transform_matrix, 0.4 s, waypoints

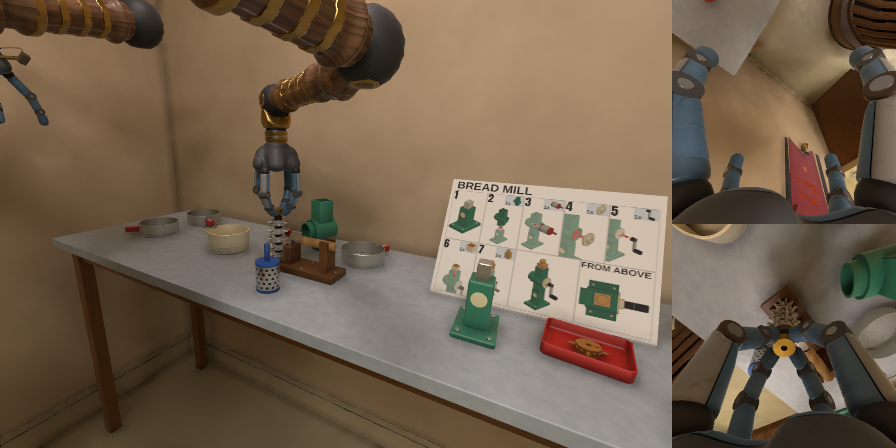R 712 84 167, 0 0 -100, 24 -97 0, 25, tips 0 -22 179, 23 0 179, 1 22 179, -22 0 179. L 279 678 388, 0 0 -100, 0 -100 0, 195, tips 0 110 179, 110 0 179, 0 -110 179, -110 0 179. Camera 77 -555 365, 79 55 -26, 58 -82 3
right matrix: 0.971 0.237 0.002 0.712 0.237 -0.971 0.000 0.084 0.002 0.000 -1.000 0.167; gripper: 0.025; thumb: 0.000 -0.022 0.179; index: 0.023 0.000 0.179; middle: 0.001 0.022 0.179; ring: -0.022 0.000 0.179
left matrix: 1.000 0.000 -0.002 0.279 0.000 -1.000 0.000 0.678 -0.002 0.000 -1.000 0.388; gripper: 0.195; thumb: 0.000 0.110 0.179; index: 0.110 0.000 0.179; middle: 0.000 -0.110 0.179; ring: -0.110 0.000 0.179

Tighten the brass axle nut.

right matrix: 0.777 0.629 -0.001 0.711 0.629 -0.777 0.001 0.084 0.000 -0.001 -1.000 0.167; gripper: 0.033; thumb: 0.000 -0.028 0.179; index: 0.028 0.000 0.179; middle: 0.000 0.027 0.179; ring: -0.027 0.000 0.179
left matrix: 1.000 0.000 -0.001 0.279 0.000 -1.000 0.001 0.677 -0.001 -0.001 -1.000 0.389
